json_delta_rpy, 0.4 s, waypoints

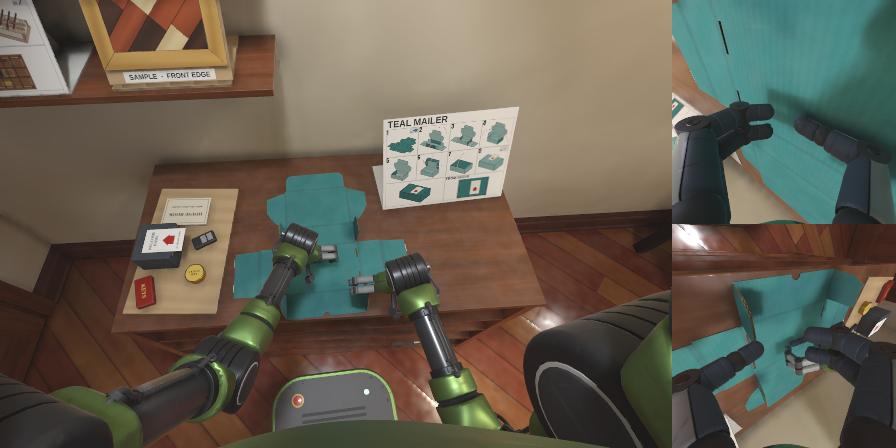R 375 -110 109, 20 57 -80, -11 82 56, 40, tips 0 -29 130, 12 28 131, -12 28 131. L 511 -29 15, 16 -56 -81, 8 83 -56, 20, tips 0 19 129, 12 -18 130, -12 -18 130. Base. Camera 97 -7 960, 49 -6 -87, -11 -99 0

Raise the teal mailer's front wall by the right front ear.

{"right": {"position": {"x": -22.6, "y": -18.2, "z": -24.5}, "rotation": {"roll": -23.4, "pitch": -18.7, "yaw": -5.4}, "grip": 0.23, "thumb": {"thumb_x": 0.0, "thumb_y": 6.0, "thumb_z": -1.0}, "index": {"index_x": 0.0, "index_y": -4.0, "index_z": 0.0}, "middle": {"middle_x": 0.0, "middle_y": -3.7, "middle_z": 0.0}}, "left": {"position": {"x": -2.8, "y": -1.0, "z": -6.5}, "rotation": {"roll": -0.6, "pitch": 0.2, "yaw": 0.0}, "grip": 0.23, "thumb": {"thumb_x": 0.0, "thumb_y": 9.7, "thumb_z": 5.0}, "index": {"index_x": 0.0, "index_y": 0.2, "index_z": -0.2}, "middle": {"middle_x": 0.0, "middle_y": 0.4, "middle_z": -0.3}}, "base": {"forward": 0.0, "left": -0.1, "turn_left": 0.0}}
